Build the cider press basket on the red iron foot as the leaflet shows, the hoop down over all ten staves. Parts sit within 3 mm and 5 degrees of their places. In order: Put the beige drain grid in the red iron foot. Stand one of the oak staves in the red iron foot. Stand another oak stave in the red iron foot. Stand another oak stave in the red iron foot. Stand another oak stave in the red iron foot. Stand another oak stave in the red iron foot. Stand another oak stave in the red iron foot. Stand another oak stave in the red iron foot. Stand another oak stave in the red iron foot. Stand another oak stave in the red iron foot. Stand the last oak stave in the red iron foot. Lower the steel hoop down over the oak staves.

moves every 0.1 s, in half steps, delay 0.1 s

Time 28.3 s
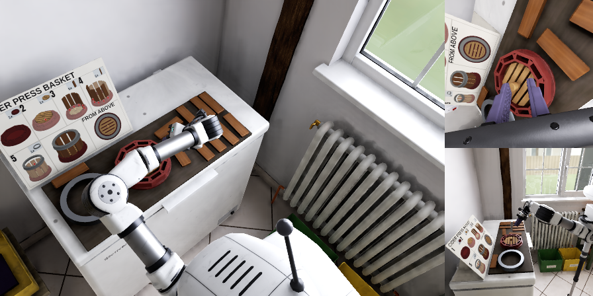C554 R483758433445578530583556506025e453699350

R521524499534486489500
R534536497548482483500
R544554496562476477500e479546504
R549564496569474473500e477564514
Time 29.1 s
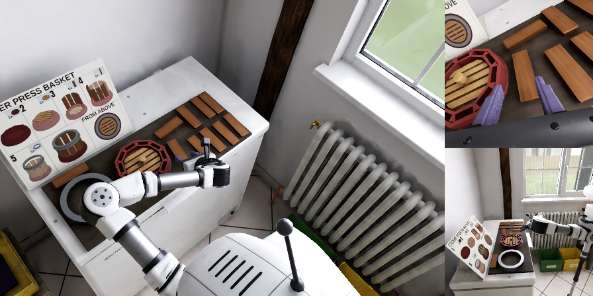C554 R499777431453557567584506554049e447719355

R507512499513496493500
hold
R500500500
hold
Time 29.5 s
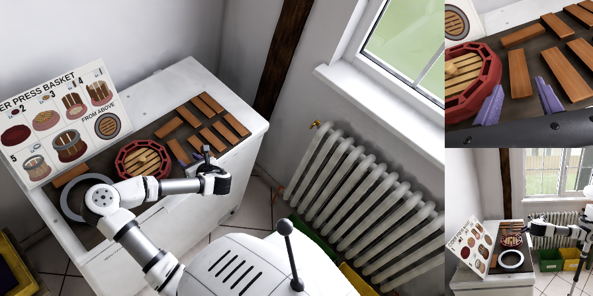C554 R499778431453555570583500556049e447721355

hold
hold
R499500501
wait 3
R497508503
R494518508501500501500
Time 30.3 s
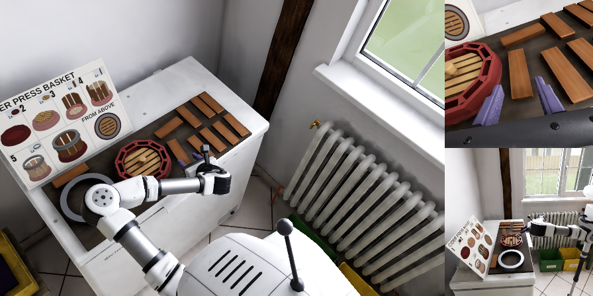C554 R499778431453555570583500556049e447722355

R493528510
R493532510
R494526508
R496516504500500500476
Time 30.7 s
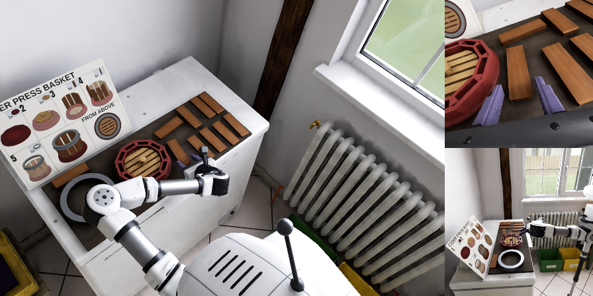C554 R498784433453554570583500556049e447725356

R499508501
hold
hold
hold
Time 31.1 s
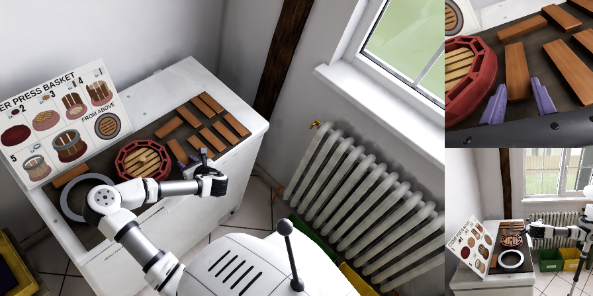C554 R498786434453554570583500556037e447726356

hold
R501498499
R501492499
R500482497496502501500
R494466497486506509500
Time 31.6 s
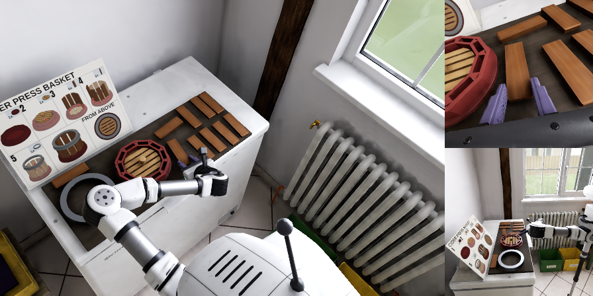C554 R498784433453555569583501555037e447725356

R486450494473512516500e503438480
R473434493456520521500e497432466
R459422490441528528500e493440459
R443416489428536533500e497440458
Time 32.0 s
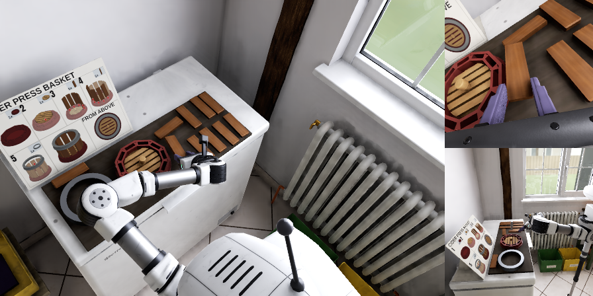C554 R492771432453566558588529539037e446712350

R434416487419542533500e507432462
R429420486417546530500e506456475
R425428485417548524500e503482492
R418440483417552519500e507486499
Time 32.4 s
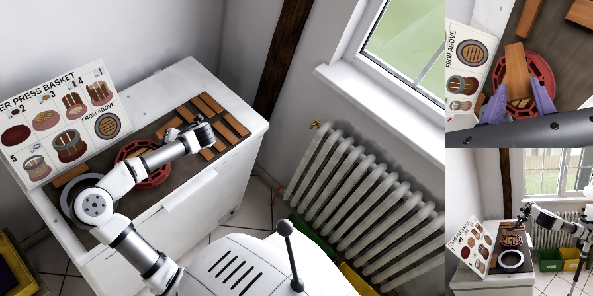C554 R477754429451582529582555485037e447703344

R415448483415554514500e513480504
R417464479415556509500
R418482478418554503500
R425502479428548499500e514498517
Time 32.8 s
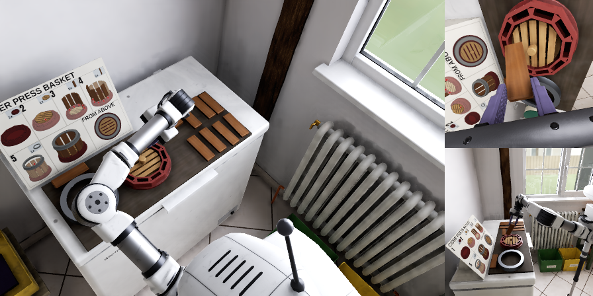C554 R460747425451587496561531427037e449700346

R438514480441540497500e511502517
R458520486459528496500e506508514
R473522490473518496500
R486514494
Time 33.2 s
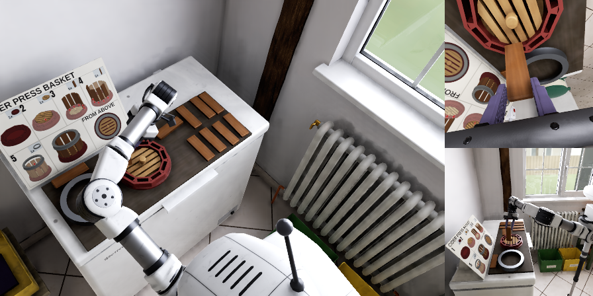C554 R450750422451584478544502410037e451702349

hold
R500500500500500500500
hold
hold
R487502496
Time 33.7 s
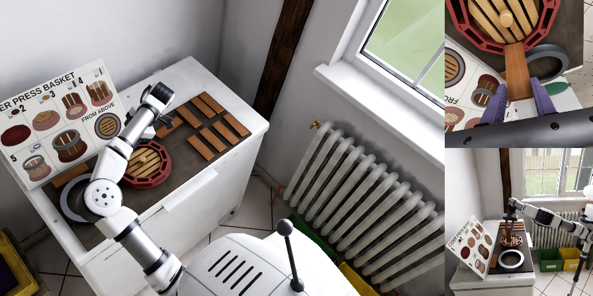C554 R449751422451584477543501410037e451702349

R475504489499502499500
R473506487
R480506492
R490510496
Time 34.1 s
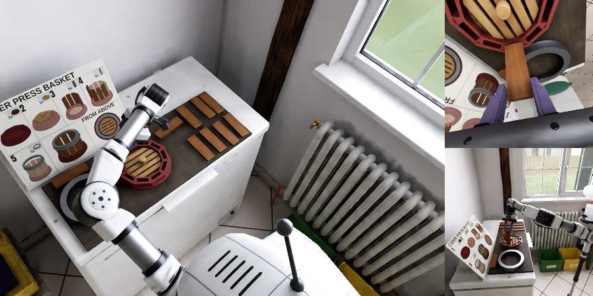C554 R445752420451584477542500409037e448702346

R496514499
R500522500
R501526501
R500528500
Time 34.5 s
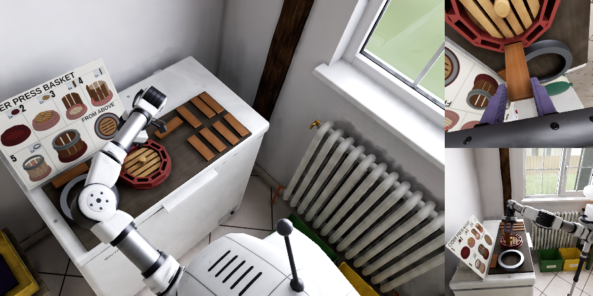C554 R444756419451584477542500409037e447704346

R500526500
R500516500
R500506500
hold
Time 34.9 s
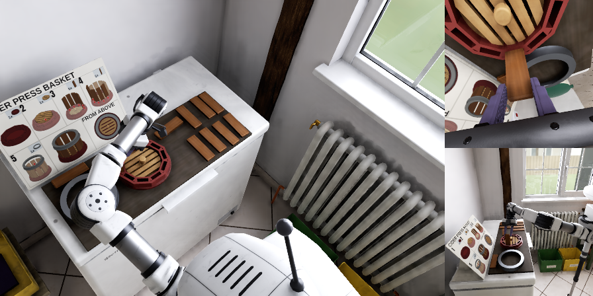C554 R444760419451584477542500409037e447706346

hold
R500500500500500500510
R500500500500500500504
R500498500
R503492500
R507482504503498500500
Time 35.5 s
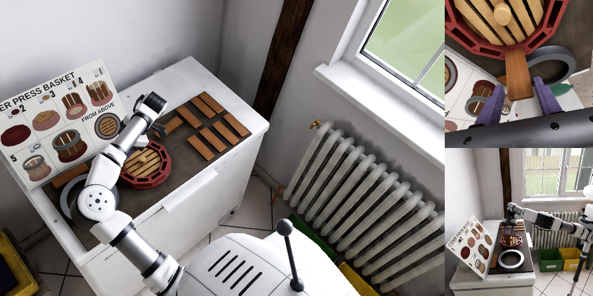C554 R444759419451584477542500409041e447705346

R514474508507496501500
R524472518516488504509
R537476531533476507500
R554490548550464510500
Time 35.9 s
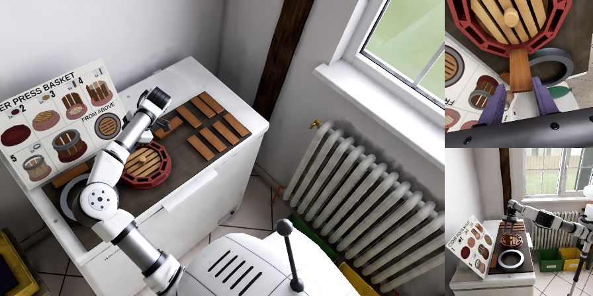C554 R449754423451585483550512415041e449703347

R571506565564454510500
R585522576571448508500
R589532583576446506500
R594538585578448501500
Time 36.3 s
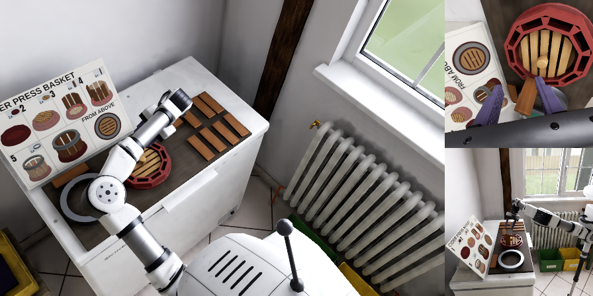C554 R466757438447584507573550453050e454704354

R595540586578450496500
R596540587576452491500e538544561
R594542587576452486500
R592546586578454481500
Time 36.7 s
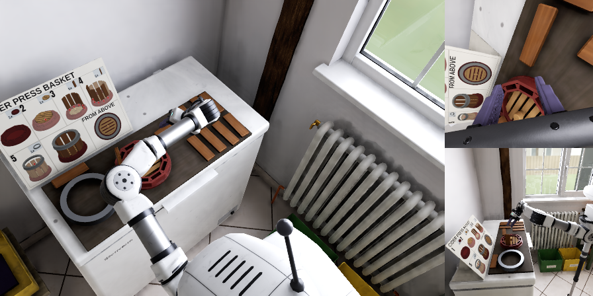C554 R486766456444576532583555513050e462713367

R589546583581456479500
R584544575578460476500
R569540564573464474500
R551532548559472477500
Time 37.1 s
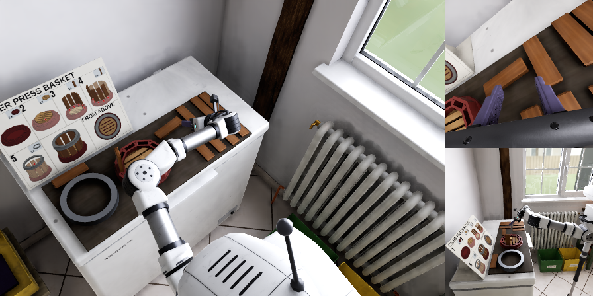C554 R503775472443562554578520559050e473724378

R531522531542482483500
R516512518527490490500
R504506507513496496500
R501502501
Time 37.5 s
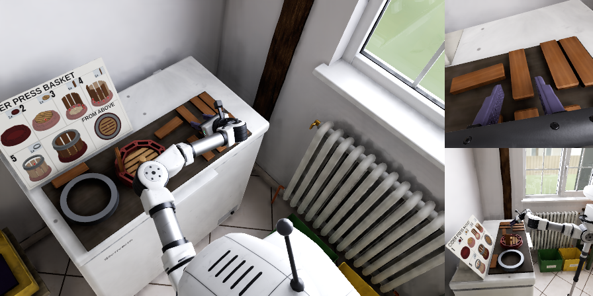C554 R508778477443554561573499569050e476730380

hold
hold
R497508503
R494518506
R492530509
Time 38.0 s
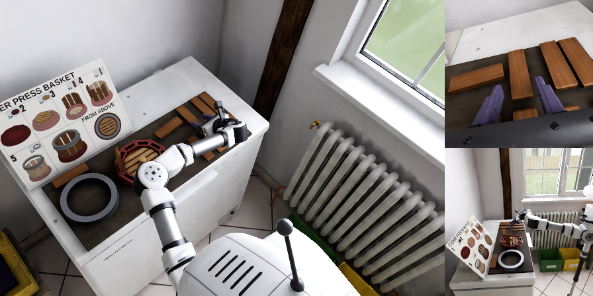C554 R507779477443554561573500568050e476731380

R490534510499500501500
R493528507
R497518503500500500476
hold
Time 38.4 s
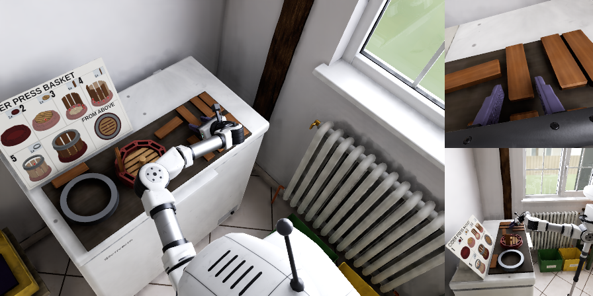C554 R506785478442554561573500569050e476734381

R499504501
hold
R500500500
hold
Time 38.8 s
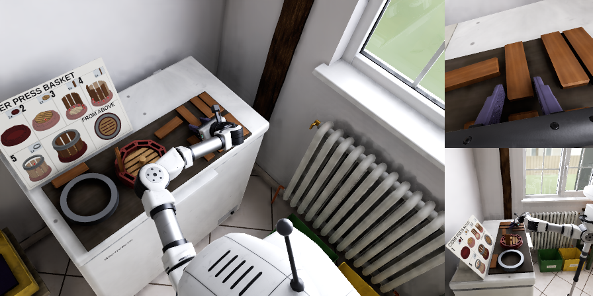C554 R506786479442554561573500568037e476734381

hold
R501492499499500501500
R500482497497502503500
R494468492486508509500
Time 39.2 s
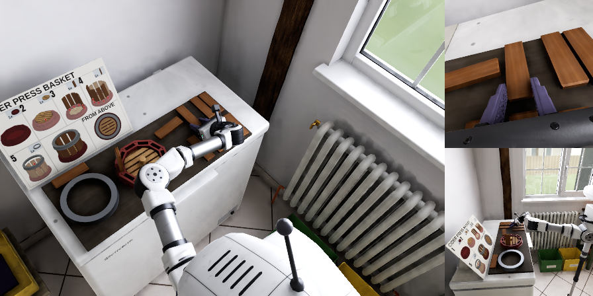C554 R506784478442554561573502568037e476733381

R486456483475516517500
R473442470456528527500
R459436459442538535500
R445436445431546538500
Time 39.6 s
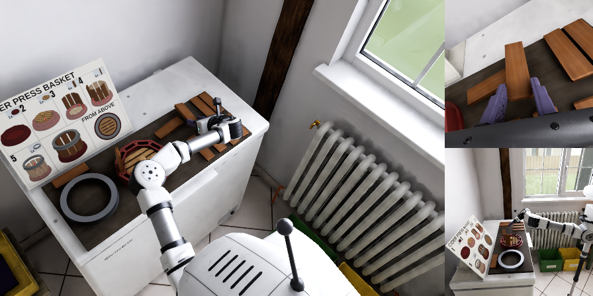C554 R500773473443561555581533548037e472722376

R433440436425552541500
R422442431421558540500e448448442
R418444427421560537500e442472442
R414450425421562534500e443480441
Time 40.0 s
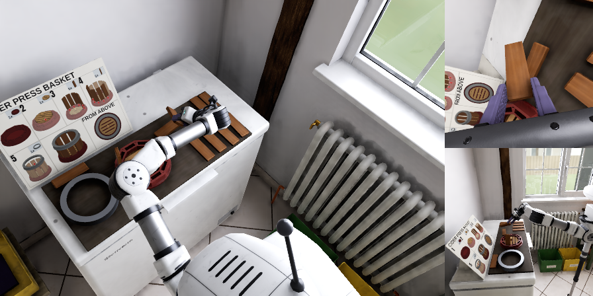C554 R485761458444572541574566486037e461710365

R414452425421564531500e453468439
R412456427422566527500e453484442
R414462428422568524500e457488444
R412474432422568519500
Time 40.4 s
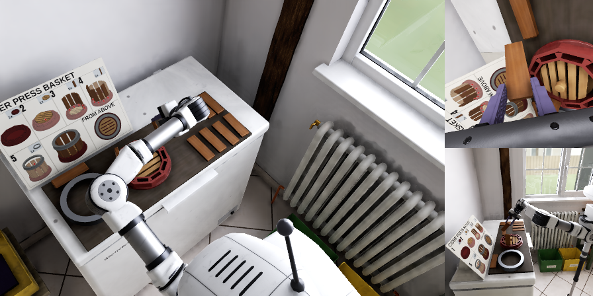C554 R467752443445579526537551423037e451706352

R416480439425568516500
R426492449432562511500
R439502462443554509500
R456508476458538506500
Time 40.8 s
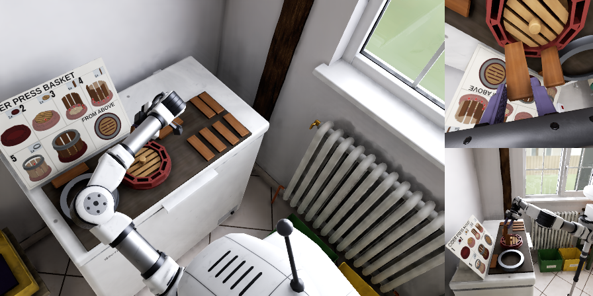C554 R452750432446583511493508401037e447702343

R473508487473524504500
R489506494487512501500
hold
hold
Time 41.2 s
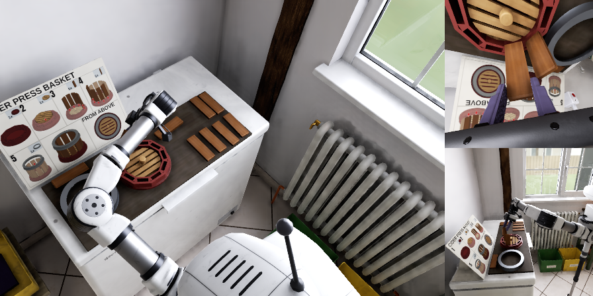C554 R448751431445584507482496402037e446702343

R500500500500500500500
R499500501
R487502504
R473504507
R473506507499502499500
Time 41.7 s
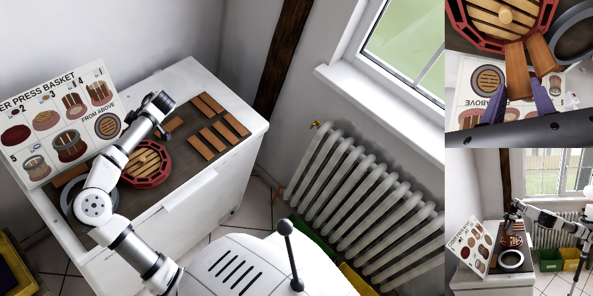C554 R446751431446584506482496402037e446703343

R482506504
R490510501501500499500
R496514499
R499520499503500500500
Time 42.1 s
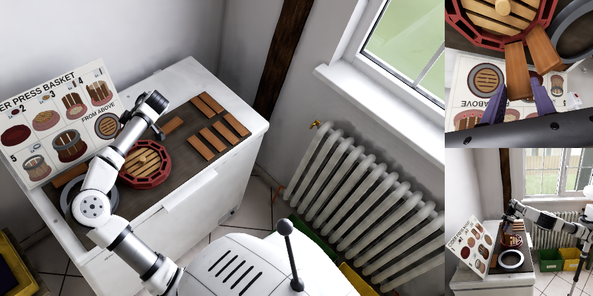C554 R443754432447584507481496402037e445704342

R500526497
R500528497503500500500
R500526497504500499500
R500516497
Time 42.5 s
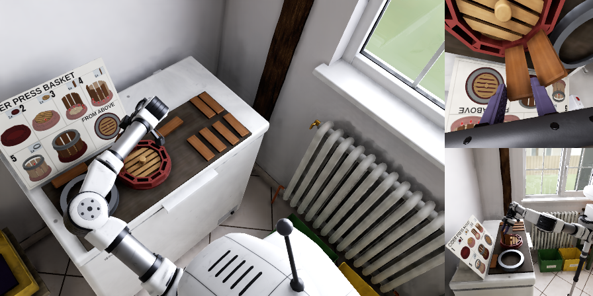C554 R443759431447584509481498402037e443706341

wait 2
R500500500500500500510
R500500500500500500504
hold
R503494500
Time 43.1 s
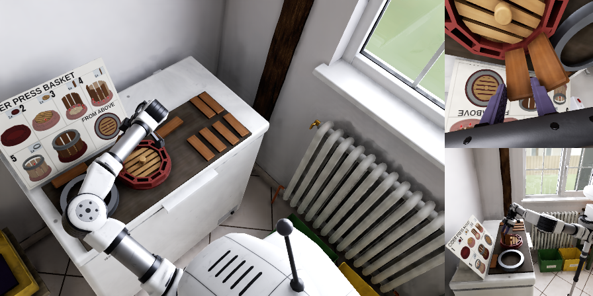C554 R443760431447584509481499402037e443706341

R506488500
R508480500501498499500
R514476503504494493500
R523478511513488482500
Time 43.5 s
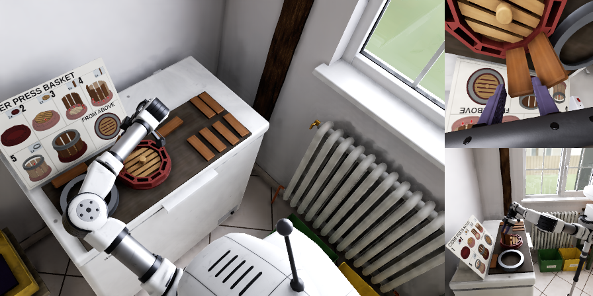C554 R444757431447584509482500402041e444705341

R534488523523480469509
R542512537530468453500
R550532552537458441500
R557550565535450431500e477588514
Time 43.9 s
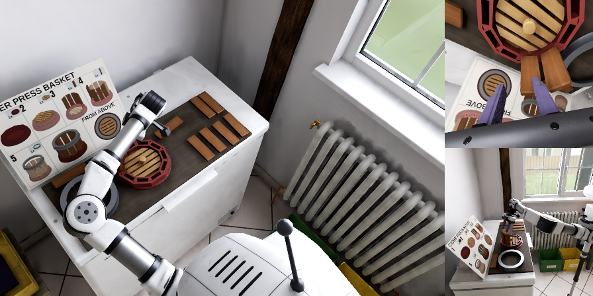C554 R452756437469593517503519402046e441712342

R560560571534448424500
R560568573528448421500
R554568571522450421500
R548560559515458428500
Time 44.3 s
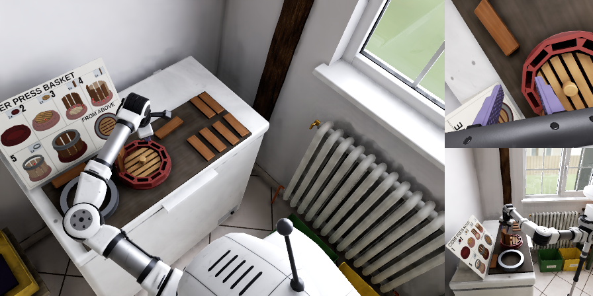C554 R464769451511593534551524418050e438734345

R538550547511466438500
R526534531507474453500
R513522518504484470500
R506510508503492486500
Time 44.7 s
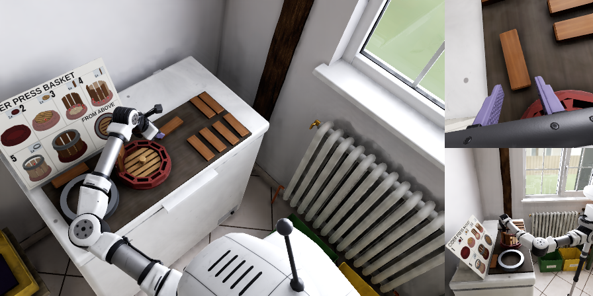C554 R471778460537581546575503434050e438748345

hold
hold
hold
R503508503
R504518507500502500500
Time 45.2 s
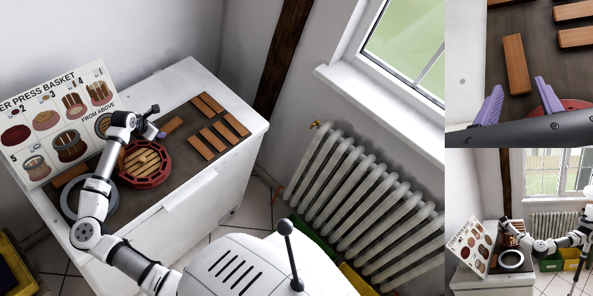C554 R472779461540579547576501435050e438749345

R507528510
R507532510
R504528507
R503518503500500500476
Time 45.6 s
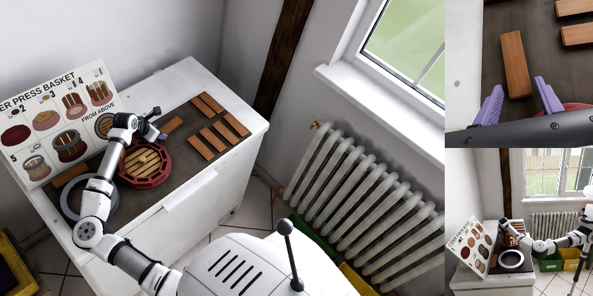C554 R473785463540579547576500434050e439752347

R501508501
hold
hold
hold
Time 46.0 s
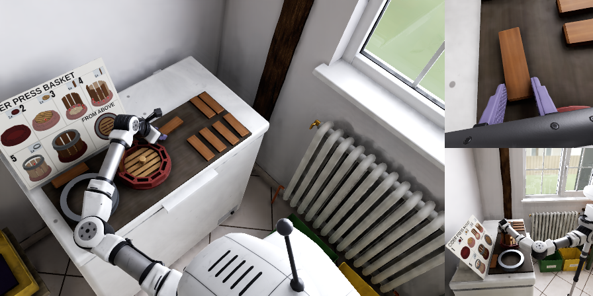C554 R473786463540579547576500434037e440753347

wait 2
R499492499
R500480497501502501500
R497456494503506508500
R494436492506510517500
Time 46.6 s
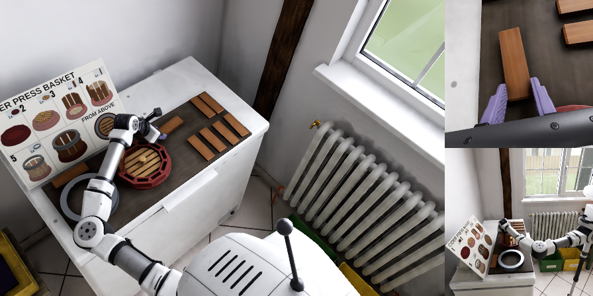C554 R473784463540579547575501434037e439750346

R491414483511520534500
R490404473516530549500
R486404460517540565500
R480416452516546575500
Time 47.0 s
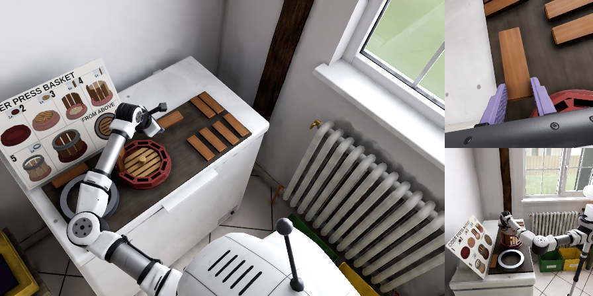C554 R471766458524584549559527424037e437735343

R479434445513552583500
R477450441509554588500
R476466439500554591500
R474478441495552591500
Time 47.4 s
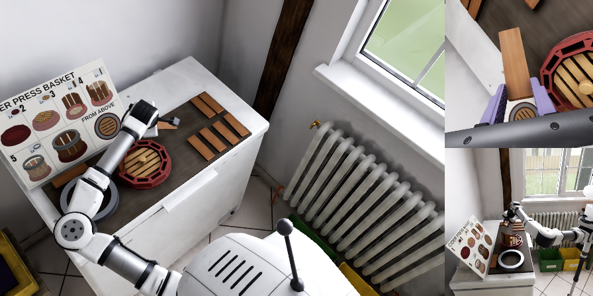C554 R466753447491584553500554416037e435717333

R473490445486550591500e507440465
R470498451482548589500e501474476
R473502462479540581500e494506492
R479506473480532568500e497502497
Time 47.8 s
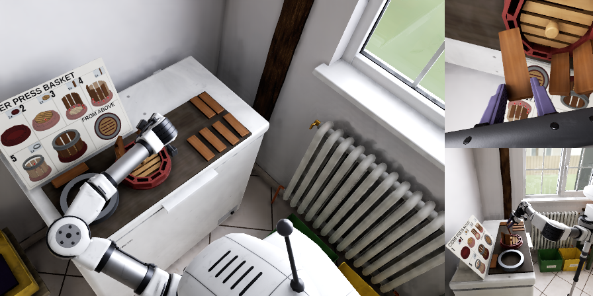C554 R460751435459572555441525423037e435711327

R484506484485522550500e500500503
R489506492490514533500e499510504
R494504497496506516500e497516506
R499502501
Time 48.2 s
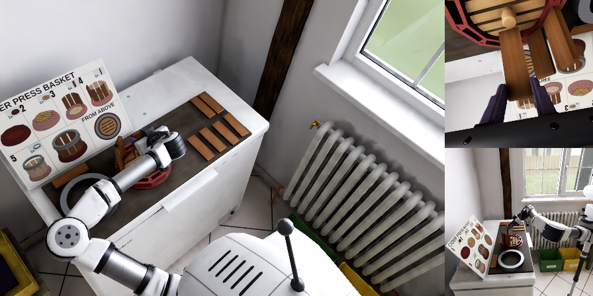C554 R457752432445562556427496432037e435712328

hold
R500500500
R499500501
R489500514
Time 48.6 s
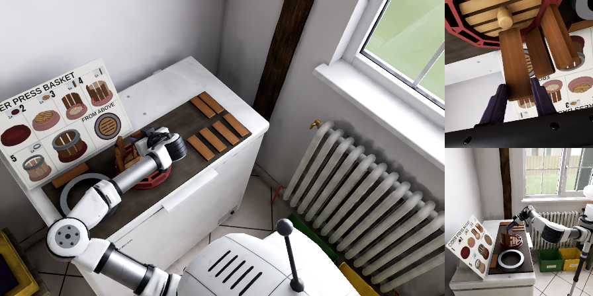C554 R457752433444561556427496432037e435713328

R477498528
R468498535
R466500537
R472504528
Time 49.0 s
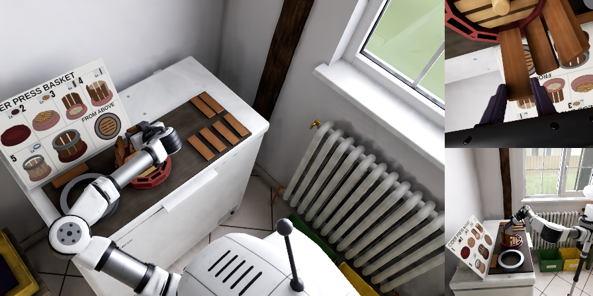C554 R451752439444562556427496432037e435714330

R482506518
R492508509
R497514503
R499522499501500499500
